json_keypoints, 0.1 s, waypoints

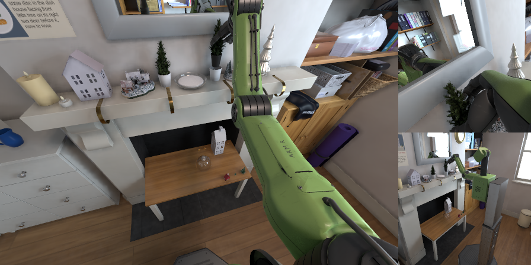R 786 -274 922, 65 41 -64, 53 -85 0, 52, tips 15 10 124, 23 76 125, 6 77 125, -10 42 59. Base. Head -14 45. Camera 129 -20 1064, 69 -17 -70, -25 -97 0
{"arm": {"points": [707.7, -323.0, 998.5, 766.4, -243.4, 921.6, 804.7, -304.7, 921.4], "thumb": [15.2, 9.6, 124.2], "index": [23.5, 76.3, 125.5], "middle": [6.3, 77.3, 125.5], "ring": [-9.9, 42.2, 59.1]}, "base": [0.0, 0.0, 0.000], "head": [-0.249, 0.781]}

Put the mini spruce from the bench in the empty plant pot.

{"arm": {"points": [707.7, -321.8, 945.7, 770.3, -248.6, 868.6, 800.8, -297.7, 868.4], "thumb": [16.0, 16.6, 123.8], "index": [23.6, 74.0, 124.5], "middle": [6.2, 73.8, 124.4], "ring": [-9.9, 42.2, 59.0]}, "head": [-0.248, 0.779]}
